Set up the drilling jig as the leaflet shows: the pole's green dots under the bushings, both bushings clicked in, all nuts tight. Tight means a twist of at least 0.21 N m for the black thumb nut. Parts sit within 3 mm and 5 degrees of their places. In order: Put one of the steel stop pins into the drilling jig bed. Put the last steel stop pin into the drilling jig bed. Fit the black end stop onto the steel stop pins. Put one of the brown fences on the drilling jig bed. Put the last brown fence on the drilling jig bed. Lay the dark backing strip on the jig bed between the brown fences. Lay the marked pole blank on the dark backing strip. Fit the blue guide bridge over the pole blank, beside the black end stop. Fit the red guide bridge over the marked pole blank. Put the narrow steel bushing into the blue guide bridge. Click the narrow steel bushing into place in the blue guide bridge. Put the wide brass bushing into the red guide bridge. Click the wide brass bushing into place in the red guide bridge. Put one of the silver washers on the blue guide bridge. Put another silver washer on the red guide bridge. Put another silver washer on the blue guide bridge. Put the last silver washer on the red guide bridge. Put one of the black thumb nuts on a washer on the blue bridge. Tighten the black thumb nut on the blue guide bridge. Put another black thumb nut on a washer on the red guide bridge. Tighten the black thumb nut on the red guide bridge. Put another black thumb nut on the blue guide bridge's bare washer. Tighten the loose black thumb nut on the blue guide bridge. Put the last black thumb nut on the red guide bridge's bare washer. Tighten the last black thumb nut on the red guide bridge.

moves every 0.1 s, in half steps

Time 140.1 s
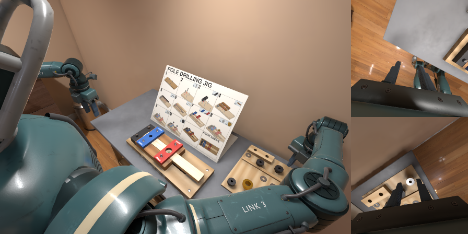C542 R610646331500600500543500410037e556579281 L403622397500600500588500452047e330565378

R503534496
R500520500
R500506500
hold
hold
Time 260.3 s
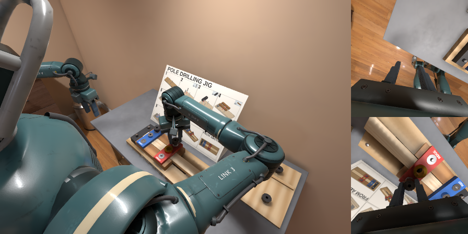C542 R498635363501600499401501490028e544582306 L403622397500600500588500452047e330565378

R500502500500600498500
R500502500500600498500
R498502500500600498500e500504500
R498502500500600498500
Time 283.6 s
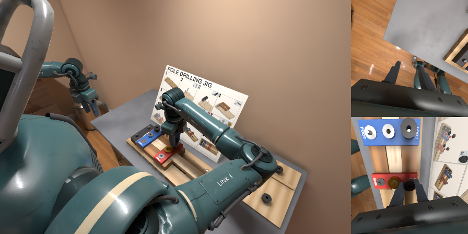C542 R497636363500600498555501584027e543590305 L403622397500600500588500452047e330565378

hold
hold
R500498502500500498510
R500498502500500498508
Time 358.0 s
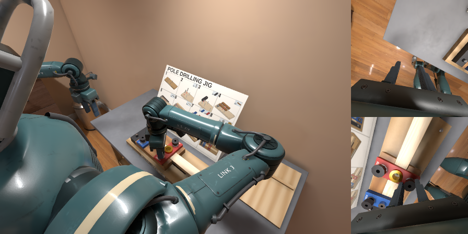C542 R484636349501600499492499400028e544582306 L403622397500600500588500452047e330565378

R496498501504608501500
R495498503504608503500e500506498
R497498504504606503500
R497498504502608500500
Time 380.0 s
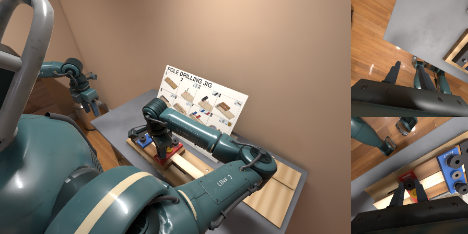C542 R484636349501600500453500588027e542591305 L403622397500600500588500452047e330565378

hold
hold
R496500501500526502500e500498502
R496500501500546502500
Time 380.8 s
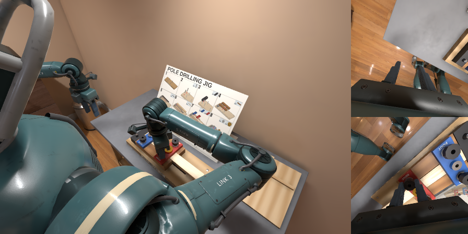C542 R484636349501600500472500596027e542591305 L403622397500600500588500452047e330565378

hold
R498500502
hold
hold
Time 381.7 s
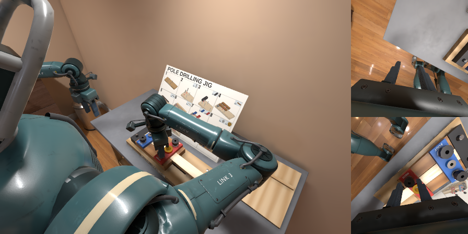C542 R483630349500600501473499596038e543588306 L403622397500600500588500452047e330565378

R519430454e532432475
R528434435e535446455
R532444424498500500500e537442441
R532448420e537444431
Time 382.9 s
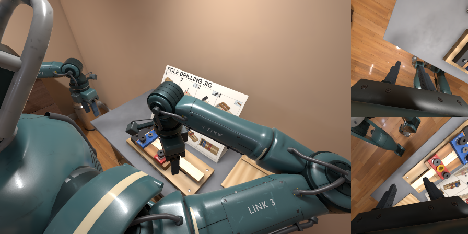C542 R494606321500600501473499596070e556567282 L403622397500600500588500452047e330565378

hold
hold
hold
hold
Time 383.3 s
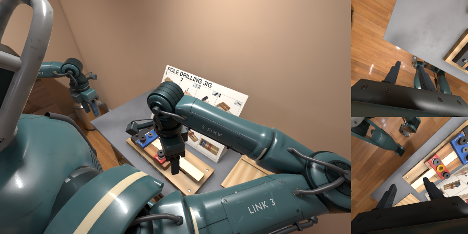C542 R494606321500600501473500596070e556567282 L403622397500600500588500452047e330565378

done
